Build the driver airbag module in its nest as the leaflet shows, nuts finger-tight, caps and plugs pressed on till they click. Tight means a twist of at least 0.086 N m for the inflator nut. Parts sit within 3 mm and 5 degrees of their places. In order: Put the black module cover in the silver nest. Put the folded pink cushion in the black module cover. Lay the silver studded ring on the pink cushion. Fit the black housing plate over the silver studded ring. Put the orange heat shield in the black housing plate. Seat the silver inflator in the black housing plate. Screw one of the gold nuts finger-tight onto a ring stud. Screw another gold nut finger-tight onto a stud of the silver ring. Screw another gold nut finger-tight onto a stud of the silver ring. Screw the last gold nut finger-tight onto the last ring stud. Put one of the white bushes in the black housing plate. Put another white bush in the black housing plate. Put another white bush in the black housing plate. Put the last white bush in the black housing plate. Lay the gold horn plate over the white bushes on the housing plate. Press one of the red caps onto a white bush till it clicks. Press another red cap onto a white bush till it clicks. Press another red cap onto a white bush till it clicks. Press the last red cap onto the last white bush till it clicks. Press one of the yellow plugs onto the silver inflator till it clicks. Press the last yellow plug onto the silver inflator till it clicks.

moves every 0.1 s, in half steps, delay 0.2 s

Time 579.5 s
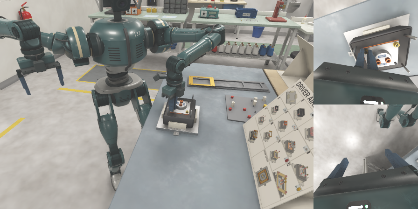C534 R392594417500600500579500562110e332547460 L518633438500600500572500569010e568561492

L502500501498622499500
L502500501500620497500
L502500501501594498500
L502500501501548498500
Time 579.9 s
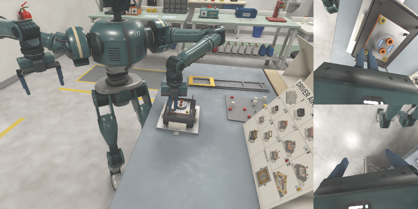C534 R392594417500600500579500562110e332547460 L518633438500600500599500489010e569562492

hold
hold
L502500501500500500510
L502500501500500500508
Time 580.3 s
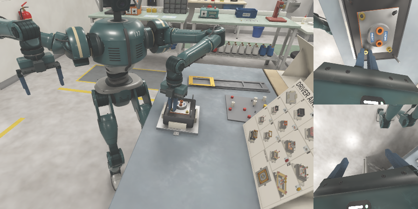C534 R392594417500600500579500562110e332547460 L518633438500600500586500448010e569564492

hold
hold
L500498500500492500500
L500498500500452500500
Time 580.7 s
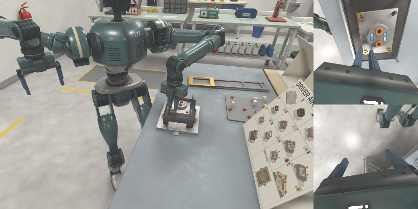C534 R393594417500600500579500562110e332547460 L518633438500600500586500448018e569564492

L500500500500406500500e497490498
L500500500500382500500
L500500500502378501500
L500500500500378503500e497494498
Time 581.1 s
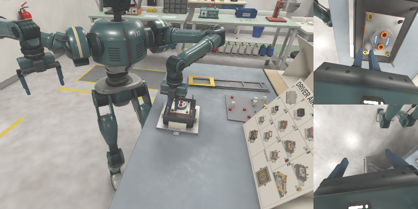C534 R393594417500600500579500562110e332547460 L518633438500600500598500479018e569563492

L500500500499378502500
L498500499500380500500
L500500500502378501500e497492498
L500500500502378501500
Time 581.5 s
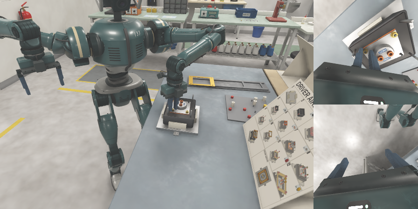C534 R393594417500600500579500562110e332547460 L518632438500600500579500561018e568561492

L500500500500380500500
L498500499499378502500e497490500
L500500500499378502500
L500500500500378500500
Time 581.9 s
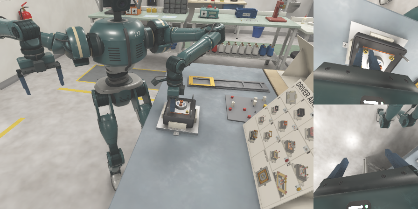C534 R392594417500600500579500562110e332547460 L518633438500600501504499600018e568560491

L500500500500378500500
L500500500500378500500e495488497
L500500500500378503500
L500500500499380502500
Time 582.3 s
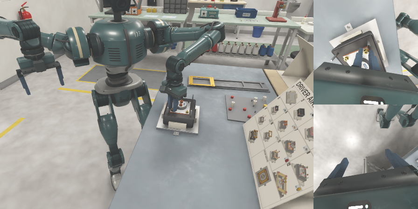C534 R392594417500600500579500562110e332547460 L518633438500600500426500568018e567558491

L500500500500378500500e496486499
L500500500502378501500
L500500500502378501500
L500500500500378500500
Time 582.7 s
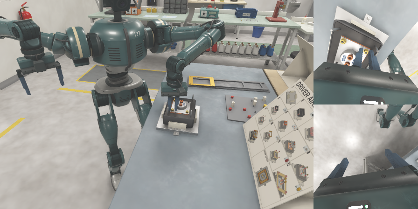C534 R393594417500600500579500562110e332547460 L518633438500600500401500486018e567556491

L500500500500378500500e494482498
L499500502500380500500
L498500499500386500500
L500500500502426501500
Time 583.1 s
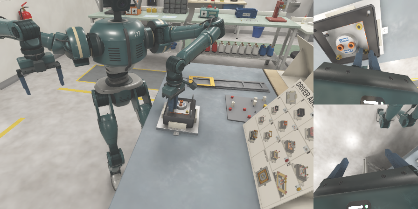C534 R393594417500600500579500562110e332547460 L518633438500600500446500416018e566553491

L500500500
L500500500500496500500
hold
hold
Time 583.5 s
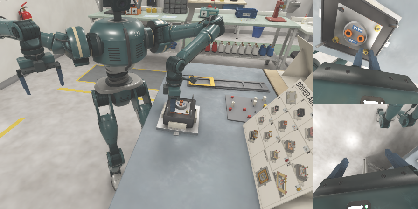C534 R393594417500600500579500562110e332547460 L518633438500600500498500400018e565552491

hold
L500500500500500500482
hold
hold
hold
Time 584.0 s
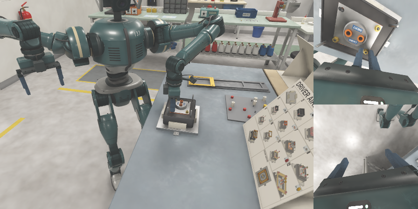C534 R392594417500600500579500562110e332547460 L518633438500600500498500400013e565552490

hold
hold
L500500500500524500500
L500500500500568500500
L500500500500600500500e505508503
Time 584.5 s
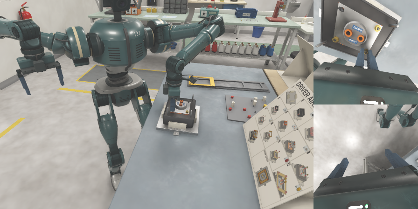C534 R392594417500600500579500562110e332547460 L518633438500600500497500400010e565552490

L500500500500612500500
L500500500498614499500
L500500500498614499500
L500500500500612500500e505506503
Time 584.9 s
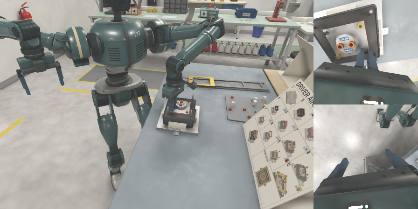C534 R392594417500600500579500562110e332547460 L518633438500600500433500426010e566553491

L500500500500612500500
L500500500500614500500
L500500500498614499500
L500500500498612499500
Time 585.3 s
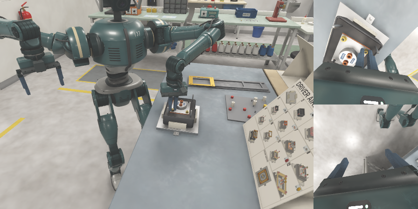C534 R392594417500600500579500562110e332547460 L518633438500600500400500498010e566556491

L500500500500614500500e503506502
L500500500500612500500
L500500500500612497500
L500500500498614499500
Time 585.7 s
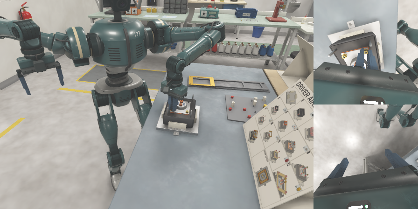C534 R393594417500600500579500562110e332547460 L518633438500600500423500564010e567558491

L500500500500612500500e502504501
L500500500500614500500
L500500500501614498500
L500500500500614497500
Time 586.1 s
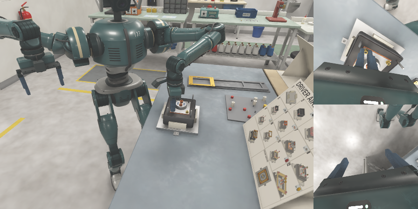C534 R393594417500600500579500562110e332547460 L518633438500600500503500600010e568560492

L500500500498612499500e502504501
L502500501500614500500
L502500501500614500500
L502500501501590498500
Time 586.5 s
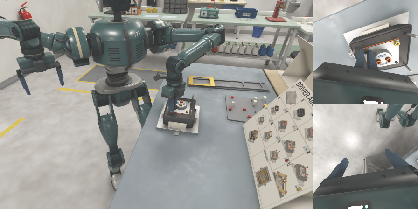C534 R392594417500600500579500562110e332547460 L518633438500600500575500566010e568561492

L502500501501546498500
hold
hold
L502500501500500500510
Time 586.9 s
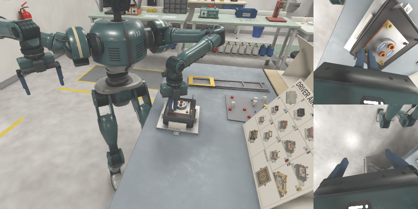C534 R392594417500600500579500562110e332547460 L518633438500600500598500522010e568563492

L502500501500500500508
hold
hold
hold
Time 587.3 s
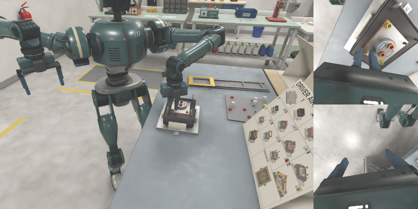C534 R393594417500600500579500562110e332547460 L518633438500600500598500522018e568563492

hold
L500484500
L499468502
L498448506500494500500e500470510
L495438514500486500500e501462516
L491444530500464500500
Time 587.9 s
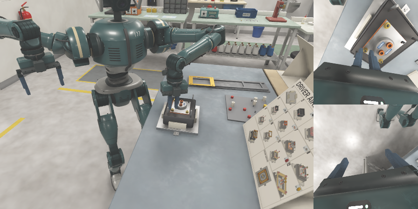C534 R393594417500600500579500562110e332547460 L518630438500600500598500522018e569561492

L486462549500444500500
L482478561500434500500
L484486562500432500500
L485492556500438500500e508482527
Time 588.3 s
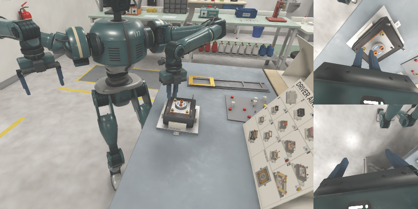C534 R392594417500600500579500562110e332547460 L516619444500600500590500544018e569555496

L488494545500448500500e504482522
L490496532502464501500
L493498520502478501500
hold
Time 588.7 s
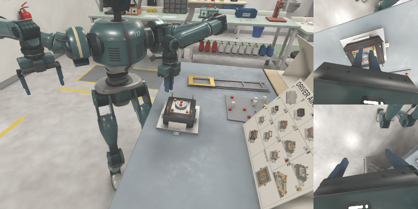C534 R393594417500600500579500562110e332547460 L514617454501600500566500576018e571551502

L499500502500496500500
L500500500
hold
B499500499
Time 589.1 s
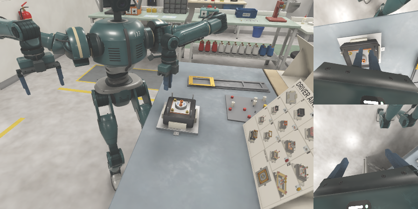C534 R392594417500600500579500562110e332547460 L512616458500600500554500584018e571550503

B497502492
B493504479
B489507464
B484510450
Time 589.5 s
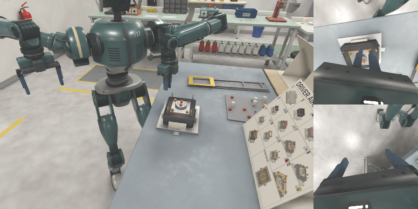C534 R391594418500600500579500561110e331547461 L512616458500600500555500584018e571550503

B481513438
B479515430
B477516425
B477516425
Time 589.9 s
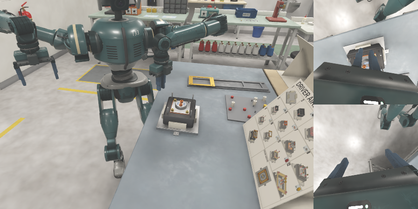C534 R378594436500600500588500548110e326547484 L503616457500600500567500574018e569550493

B477516426
B479515432
B482512441
B486509452
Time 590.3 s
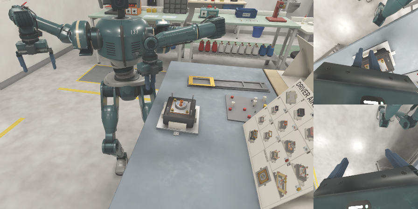C534 R364594464500600500596500528110e324547523 L490616458500600500581500558018e563550479

B490507466
B494504481
hold
hold
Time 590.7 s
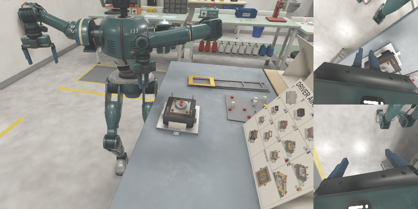C534 R359594482500600500599500516110e327547548 L483616459500600500588500547018e557550470

hold
hold
hold
hold
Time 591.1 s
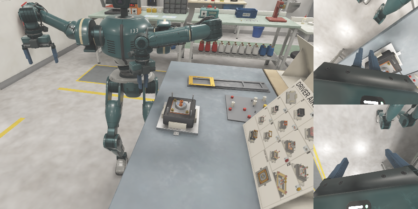C534 R359594482500600500599500515110e327547550 L483616459500600500588500547018e557550470

hold
L513502499500488500504
L527502497500470500500
L549504496500446500500
L567506495500426500500
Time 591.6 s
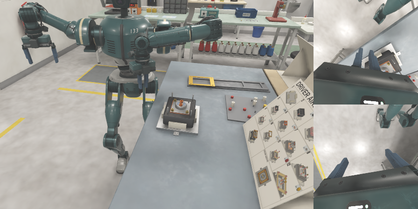C534 R358594482500600500599500515110e327547550 L484616459500600500587500549022e558550470

L579508495500414500500e564512559
L581508493500412500500e561516562
L583506492500410500500e558520567
L583508492500408500500e552522568
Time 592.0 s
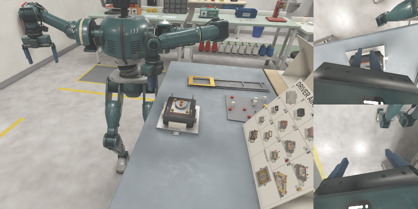C534 R359594482500600500599500515110e327547550 L497617458500600500554500584022e568553479

L583506492500408500500
L583508492500408500500
L583508492500410500500
L582508494500410500500
